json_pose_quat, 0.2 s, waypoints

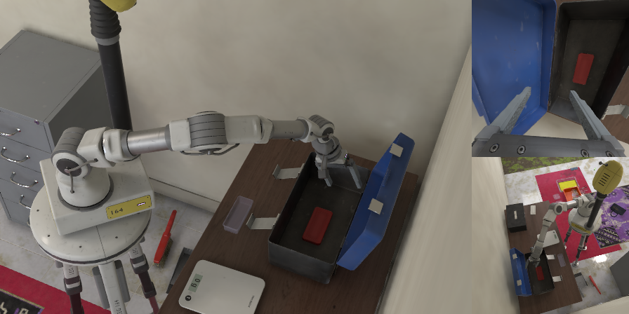R 194 703 262, 13 37 -92, -66 -66 -36, 80. Camera 1187 -39 1693, -62 25 -74, 37 93 1
{"arm": {"position": [0.194, 0.703, 0.262], "rotation": [0.201, -0.910, 0.363, 0.008], "gripper": 0.080}}

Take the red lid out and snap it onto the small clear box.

{"arm": {"position": [0.177, 0.692, 0.206], "rotation": [0.144, -0.916, 0.370, 0.047]}}
